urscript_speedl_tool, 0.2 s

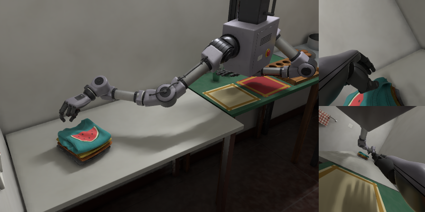R 412 841 1621, -47 80 -38, -76 -58 -29, 29, tips 55 104 74, 30 143 97, 5 154 102, -20 144 98, -44 122 85. L -442 763 1149, -40 86 -31, 62 50 60, 27, tips 15 -26 125, 22 -68 125, 5 -68 125, -11 -40 66, -27 -37 60. Base. Camera 1703, -1 52 85, 100 2 0

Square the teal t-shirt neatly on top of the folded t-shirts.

speedl(in_tool([0.000, 0.000, 0.000, 0.00, 0.00, 0.00]), a=5) # right
rq_move(178) # right
set_thumb([0.000, 0.000, 0.000]) # right
set_index([0.000, 0.000, 0.000]) # right
set_middle([0.000, 0.000, 0.000]) # right
set_ring([0.000, 0.000, 0.000]) # right
set_little([0.000, 0.000, 0.000]) # right
speedl(in_tool([-0.001, 0.015, 0.041, 0.00, 0.00, 0.00]), a=5) # left
rq_move(184) # left
set_thumb([0.000, 0.000, 0.000]) # left
set_index([0.000, 0.000, 0.000]) # left
set_middle([0.000, 0.000, 0.000]) # left
set_ring([0.000, 0.000, 0.000]) # left
set_little([0.000, 0.000, 0.000]) # left
set_base([0.000, 0.000, 0.00])
